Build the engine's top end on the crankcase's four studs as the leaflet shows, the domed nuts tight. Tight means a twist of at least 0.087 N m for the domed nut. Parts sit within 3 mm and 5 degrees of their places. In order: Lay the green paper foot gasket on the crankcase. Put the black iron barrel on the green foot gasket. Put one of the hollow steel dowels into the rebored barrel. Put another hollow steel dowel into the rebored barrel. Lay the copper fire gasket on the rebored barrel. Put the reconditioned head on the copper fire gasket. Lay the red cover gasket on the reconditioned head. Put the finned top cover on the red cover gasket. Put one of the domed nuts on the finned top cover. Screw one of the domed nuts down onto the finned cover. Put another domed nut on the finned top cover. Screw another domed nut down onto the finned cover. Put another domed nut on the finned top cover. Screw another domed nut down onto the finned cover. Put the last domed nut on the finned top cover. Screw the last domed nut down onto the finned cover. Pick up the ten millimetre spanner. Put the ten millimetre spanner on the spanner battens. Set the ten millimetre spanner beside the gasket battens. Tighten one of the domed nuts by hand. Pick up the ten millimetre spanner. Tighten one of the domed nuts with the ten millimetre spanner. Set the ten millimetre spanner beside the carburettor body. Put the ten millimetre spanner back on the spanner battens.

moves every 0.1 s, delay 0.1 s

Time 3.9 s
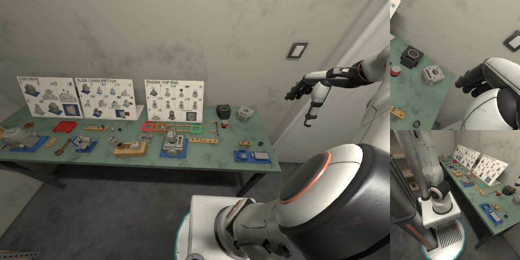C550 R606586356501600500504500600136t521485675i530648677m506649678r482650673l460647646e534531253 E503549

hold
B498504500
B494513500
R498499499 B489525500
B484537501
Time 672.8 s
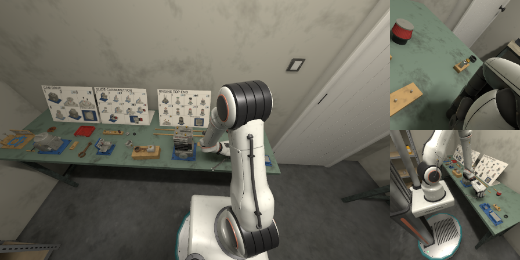C550 R554702370512599506594487531000t530563614i524570678m508562606r486557594l469555585e527548311 E503549

R499494512499499499500
R500486505
R500476501i500499500
R501468499
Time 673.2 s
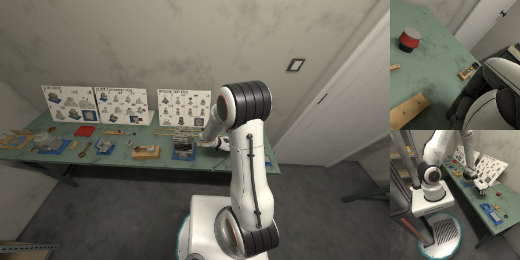C550 R553698374513599504594486532000t530563614i524568677m508562606r486557594l469555585e528549311 E503549

R501467499
R500472499
R500481499
R501491499
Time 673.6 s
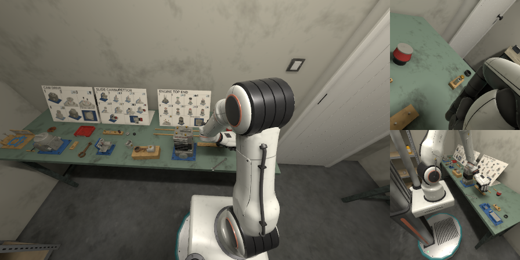C550 R553685374513599505594486532000t530563614i525566676m508562606r486557594l469555585e530542301 E503549

hold
hold
hold
Rt500500503i499506502
Rt498498525i497523505
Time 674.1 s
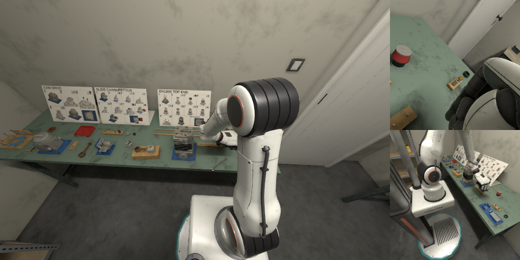C550 R554684374513599505594486532000t530563614i525566676m508562606r486557594l469555585e531541299 E503549

Rt495474555i495552506
Rt493442559i497566501
Rt494427536i497561495l501500500
Rt497445509i501536494
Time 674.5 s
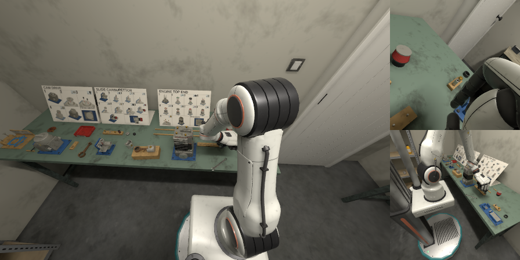C550 R554685374513599505594486532026t525540667i520612683m508562606r486557594l469555585e531541299 E503549

Rt499476497i501515496
Rt500492498
hold
hold
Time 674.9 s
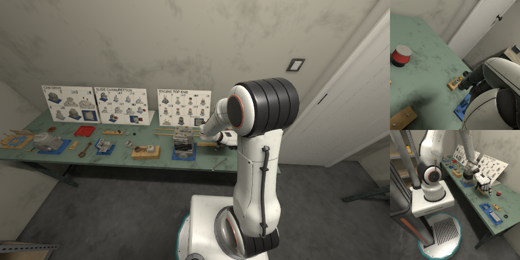C550 R554685374513599505594486532097t522487676i521648676m508562606r486557594l469555585e531541299 E503549

R502488502500498500500t499508501i500494502
R504474504500495500500t499515501i500489502
R508460507500491501500t499515501i500488502
R511452509500487501500t500512500i500489500
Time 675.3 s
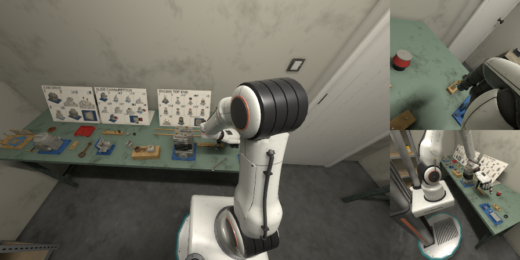C550 R554679375513599505592486535088t521493677i521642678m508562606r486557594l469555585e532538295 E503549

R515448513500482501500t500512500i500490499
R518450516500478501500t500513500i500490500
R521455517500475502500t500513500i500489500
R522459515501474502500t500511500i500488500
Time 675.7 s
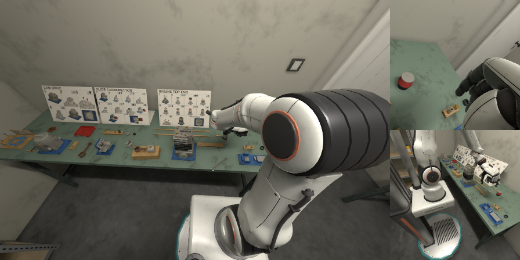C550 R560658381510599508580488558065t521509677i521628678m508562606r486557594l469555585e539532275 E503549

R520468511501476502500t500509496i500489500
R516477507501480502500t500509491i500489492
R513485504501485501500t501509484i501488484
R511489502501488501500t501507485i502488479
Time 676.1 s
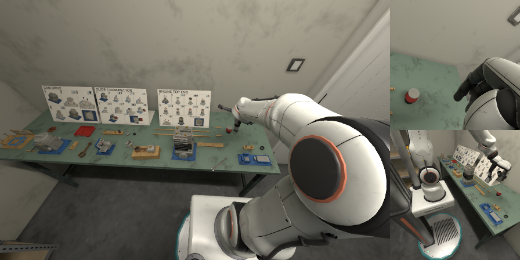C550 R568644387504599509555490583043t521523673i521613677m508562606r486557594l469555585e541530263 E503549

R508493500501490501500t501503491i502490486
R507495500501491500500t502506493i502490494
R507496499500492500500t502511495i501490499
R507496499500493501500t501511497i500495500
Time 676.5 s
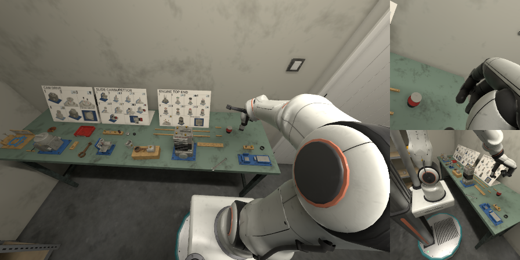C550 R571641387502599511540489591028t523530658i524598657m508562606r486557594l469555585e541530261 E503549

R506497498500494501500t500507499i500495500
R505498498500494500500t500504500i500495500
R505499497500493500500t501501500i501495500
R505499497500492501500t500501500
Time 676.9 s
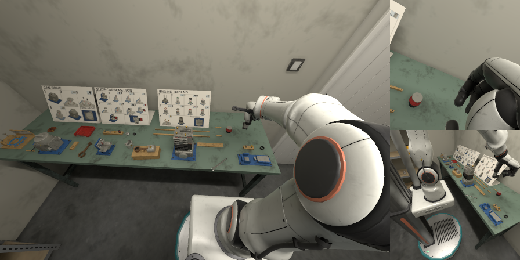C550 R574640387500599511531490595014t524541655i524591657m508562605r486557594l469555585e541530261 E503549

R506499496500491501500t500502500
R507499496500490501500t500499499i500499499
R507501494500488501500t500502499i500497499m500500499r500500499l501500499
R509503492499486501500t500502500i499500500m501500500r500499500l501500500
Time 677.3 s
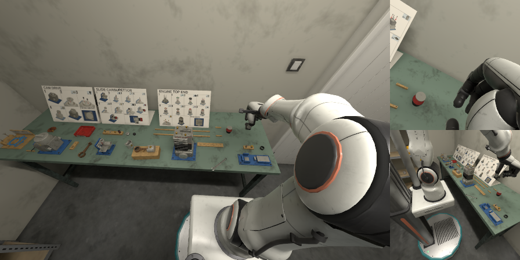C550 R576640386498599510518490598011t524543655i525588657m508562605r486557594l469555585e542530262 E503549

R510506488499484501500t500502499i500498499r500500499l501500499
R510509485499481501500t500502500i500501500m500500501r500500501l500500501
R511516479499477501500
R511523474499474501500
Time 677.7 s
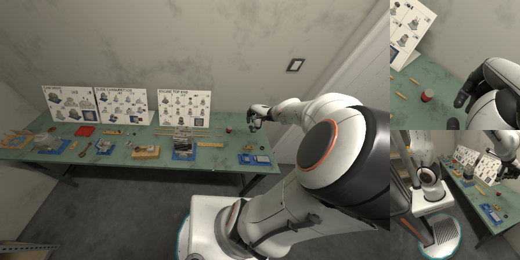C550 R580642381495600508494492599008t524545654i525587656m509561605r486557593l470555584e545531266 E503549

R510533470499473502500
R509541468498473502500
R506548471498477501500
R503550476498483501500
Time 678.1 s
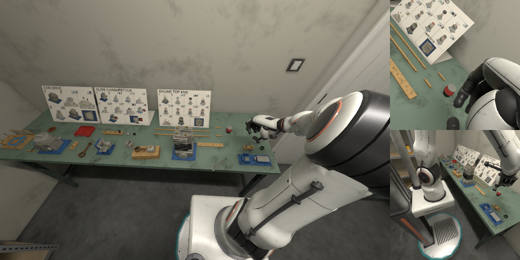C550 R584655369492600505457492590008t524545654i525588656m509561605r486557594l470555585e555533275 E503549

R501542483498488501500
R501530489498492500500
R500516494
hold
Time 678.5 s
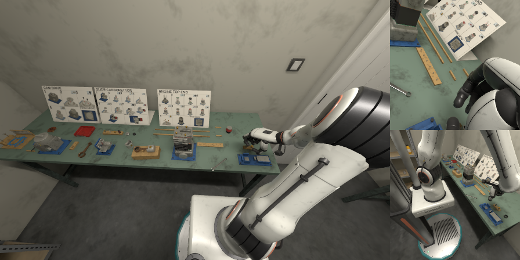C550 R585673361490600502440493579008t524546654i525588656m509561605r486557594l470555585e566538285 E503549

R500500499
hold
hold
hold
B499502500
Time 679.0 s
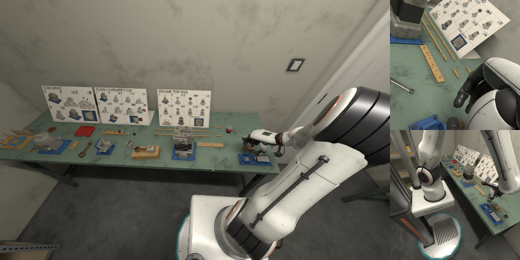C550 R586675361491600501439494579008t524546654i525588656m509561605r486557594l470555585e567539286 E503549

B497511500
B494525500
B492539501
B489550501
